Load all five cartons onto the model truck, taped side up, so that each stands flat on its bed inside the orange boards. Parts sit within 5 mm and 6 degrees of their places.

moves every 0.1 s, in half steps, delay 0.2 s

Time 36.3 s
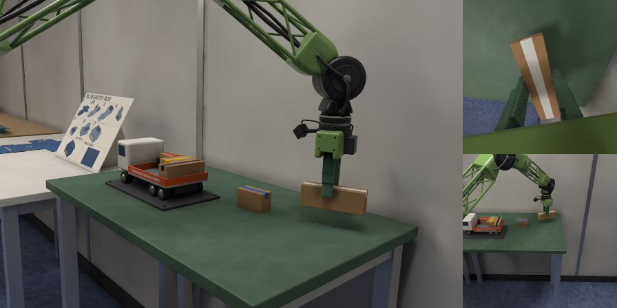C511 R547566463500600500546499589036e451443454

R404464544500510502500
R404466544500510502500
R404466544500508502500
R404470544500508502500
R404472544500510500500
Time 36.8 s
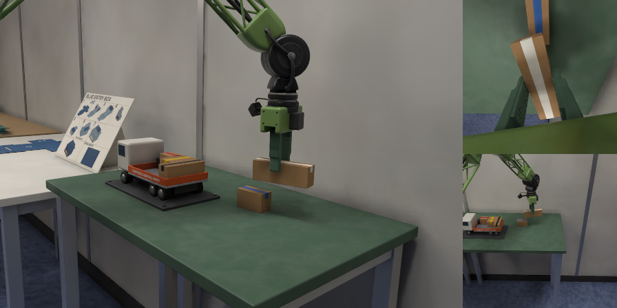C511 R522556475500600500554500584036e434421461

R404474546500510500500
R402476546500510502500
R402478544502510502500
R402478544502510502500
R402480546500510502500
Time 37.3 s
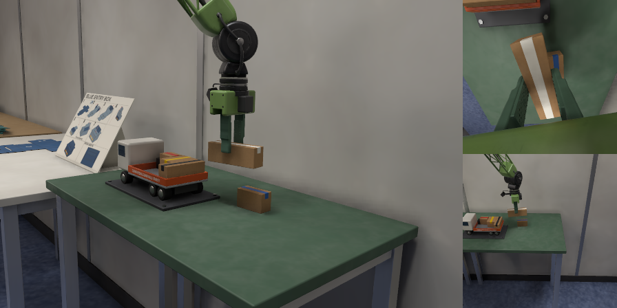C511 R495549487501600500562500579036e416405468

R402484546500510500500
R402488546500510500500
R402490546500510502500
R404496546500508502500
R409500541500508502500
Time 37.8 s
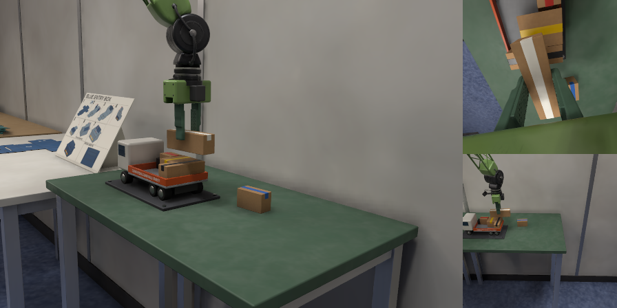C511 R468544500501600500569500572036e399394475

R420506537502508500500
R437516529502506500500
R454522521500504502500
R472524512500504502500
R487522506
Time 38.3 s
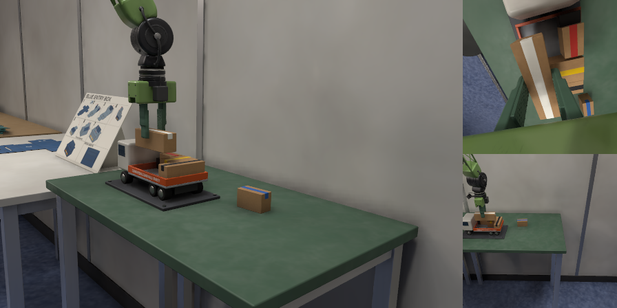C511 R447546510501600500574500567036e387388481

R494514501
hold
R500500500
hold
hold
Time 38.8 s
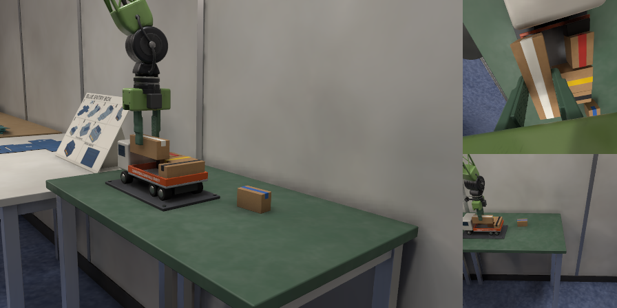C511 R444550511500600500575500566036e388390484

hold
R500506500500502500500
R500514500
R502522500
R504526499
R504528499
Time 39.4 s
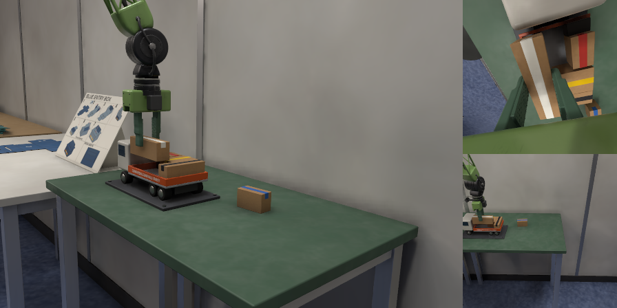C511 R444552511500600500575500566036e390390484

R502528500
R502528500500500498500
R500526500
R498520498
R496518499
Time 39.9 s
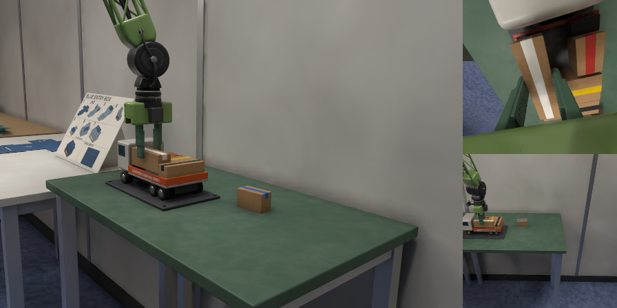C511 R445560511500600500575500566036e395395487

R496514499
R498508500
hold
R500502498
hold
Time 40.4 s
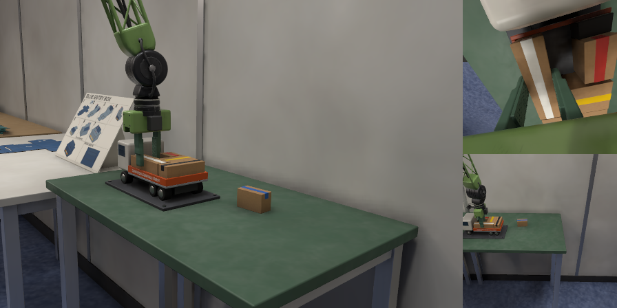C511 R445564511501600500575499566036e398397488

hold
R500500500500500500500
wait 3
R500500500500500500510
R500500500500500500508
hold
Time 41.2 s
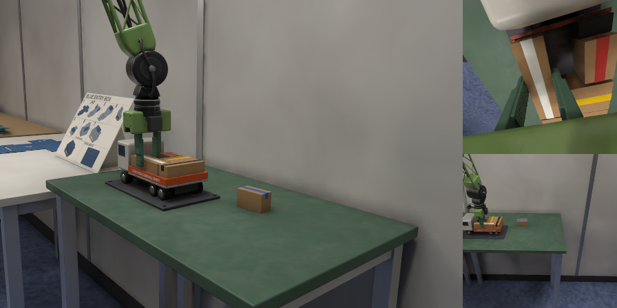C511 R445564511500600501575499566036e398397488

hold
R500494500
R500480500
R500464498
R500450498
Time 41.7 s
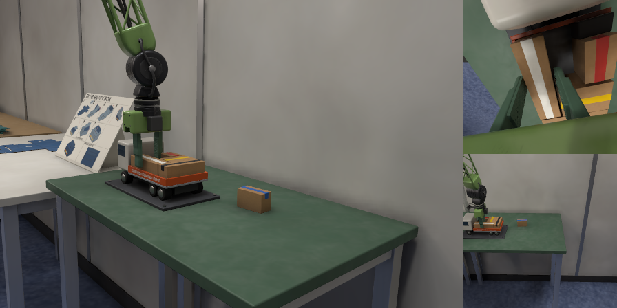C511 R445564511500600501575499566044e398397488

R507448497
R517454494
R536468487500500500504
R560480481500498500500
R577490473500496502509
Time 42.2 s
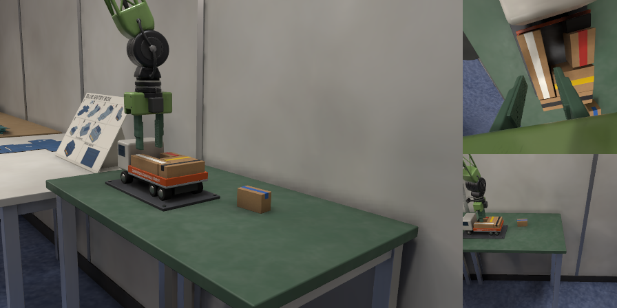C511 R446552510500600501575499566044e390391483

R590502469498496500500
R594508466498496500506
R596514466500496500500
R596518466500496500500
R596522466500496498500
